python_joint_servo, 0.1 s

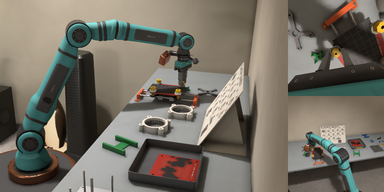R joints -1 22 78 0 79 -130, 878 8 91, 0 0 -100, -76 -65 0, 34. Base. Camera 226 -1702 687, 23 91 -35, 97 -24 2
arm.servo_j([-0.010, 0.384, 1.369, 0.000, 1.380, -2.269])
arm.gripper.move(0.034)
base.move(0.000, 0.000, 0.000)

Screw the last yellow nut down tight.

arm.servo_j([-0.009, 0.385, 1.369, 0.001, 1.381, -2.611])
